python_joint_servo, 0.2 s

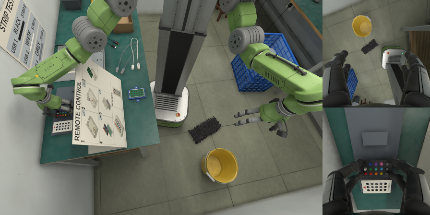R joints 46 34 9 35 152 93 0, 452 -574 817, 1 0 -100, -29 96 0, 61, tips 18 -38 146, 18 39 146, -18 39 146, -18 -40 147. L joints 23 -25 79 60 61 -149 128, 432 342 1016, 0 0 -100, 0 -100 0, 126, tips 18 74 147, 18 -74 147, -18 -74 147, -18 74 147. Torso joints 819. Base. Camera 679 -68 1584, -40 2 -92, -13 99 8
right.servo_j([0.794, 0.588, 0.161, 0.619, 2.660, 1.625, -0.008])
right.gripper.move(0.061)
right.move_thumb(0.018, -0.038, 0.146)
right.move_index(0.018, 0.039, 0.146)
right.move_middle(-0.018, 0.039, 0.146)
right.move_ring(-0.018, -0.040, 0.147)
left.servo_j([0.394, -0.444, 1.373, 1.046, 1.064, -2.600, 2.240])
left.gripper.move(0.126)
left.move_thumb(0.018, 0.074, 0.147)
left.move_index(0.018, -0.074, 0.147)
left.move_middle(-0.018, -0.074, 0.147)
left.move_ring(-0.018, 0.074, 0.147)
torso.move(0.819)
base.move(0.000, 0.000, 0.000)

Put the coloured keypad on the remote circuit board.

right.servo_j([0.794, 0.530, 0.242, 0.678, 2.609, 1.738, -0.055])
right.gripper.move(0.046)
right.move_thumb(0.018, -0.030, 0.145)
right.move_index(0.018, 0.024, 0.145)
right.move_middle(-0.018, 0.025, 0.144)
right.move_ring(-0.018, -0.024, 0.145)
left.servo_j([0.395, -0.445, 1.374, 1.046, 1.064, -2.600, 2.240])
